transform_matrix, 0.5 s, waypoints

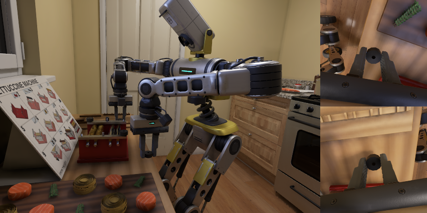R 373 -170 61, 0 0 -100, -98 21 0, 25. L 426 213 61, 0 0 -100, 98 -21 0, 27. Base. Camera 709 703 341, -53 -82 -22, -84 54 5
right matrix: -0.208 -0.978 -0.001 0.373 -0.978 0.208 0.002 -0.170 -0.001 0.002 -1.000 0.061; gripper: 0.025
left matrix: 0.205 0.979 0.004 0.426 0.979 -0.205 -0.001 0.213 0.000 0.004 -1.000 0.061; gripper: 0.027
base: 0.000 0.000 0.000

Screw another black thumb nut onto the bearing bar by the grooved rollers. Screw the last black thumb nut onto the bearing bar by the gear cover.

right matrix: 0.704 -0.711 -0.001 0.391 -0.711 -0.704 -0.003 -0.123 0.001 0.003 -1.000 0.101; gripper: 0.000
left matrix: -0.702 0.712 0.015 0.468 0.712 0.701 0.016 0.186 0.001 0.022 -1.000 0.101; gripper: 0.000
